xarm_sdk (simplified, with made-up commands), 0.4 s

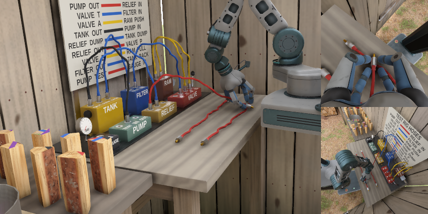R 365 -132 35, -32 -39 -86, -16 92 -35, 34, tips 0 -26 158, 26 0 157, 0 27 158, -26 0 158. Base. Camera -335 1281 445, 62 -74 -26, -78 -63 -7
arm.set_servo_cartesian([364.5, -132.0, 34.7, -157.7, -21.1, -178.7])
arm.set_gripper_position(178)
arm.move_thumb(0.0, -26.0, 157.7)
arm.move_index(25.7, 0.0, 157.2)
arm.move_middle(0.0, 26.6, 157.8)
arm.move_ring(-26.0, 0.0, 157.5)
base.move(0.0, 0.0, 0.0)

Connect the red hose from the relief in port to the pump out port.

arm.set_servo_cartesian([364.4, -132.2, 34.9, -157.8, -21.1, -178.7])
arm.set_gripper_position(90)
arm.move_thumb(0.0, -16.6, 157.7)
arm.move_index(18.3, 0.0, 157.3)
arm.move_middle(0.0, 17.0, 157.9)
arm.move_ring(-18.1, 0.0, 157.6)
